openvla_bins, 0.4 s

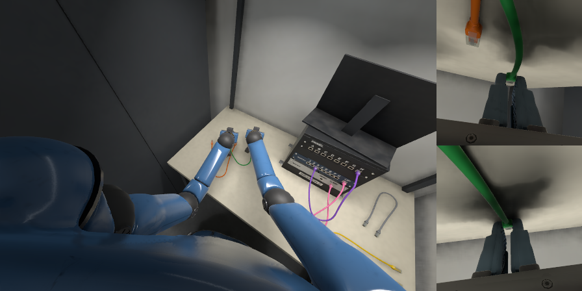R 227 -78 951, 24 -22 94, -95 -26 19, 11. L 76 -75 921, 19 -26 95, -97 -19 14, 11. Base. Camera 742, 0 -59 -81

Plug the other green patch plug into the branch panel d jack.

128 126 126 125 128 128 16 128 127 126 128 128 128 15 128 128 128
